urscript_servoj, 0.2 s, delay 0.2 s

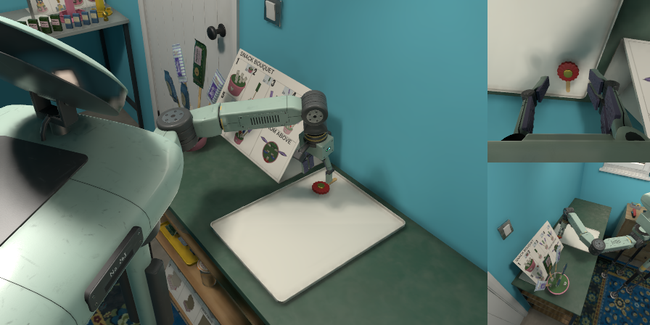R joints -11 93 80 86 97 92 134, 754 -326 85, 19 -11 -98, 48 88 0, 68. Torso joints 595. Base. Camera -305 -457 923, 75 26 -61, 33 -94 0
servoj([-0.1909, 1.6227, 1.3928, 1.5009, 1.6891, 1.5983, 2.3356])
rq_move(110)
set_torso([0.595])
set_base([0.000, 0.000, 0.0000])

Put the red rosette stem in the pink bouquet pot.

servoj([-0.1793, 1.5871, 1.4321, 1.4787, 1.7298, 1.5460, 2.3545])
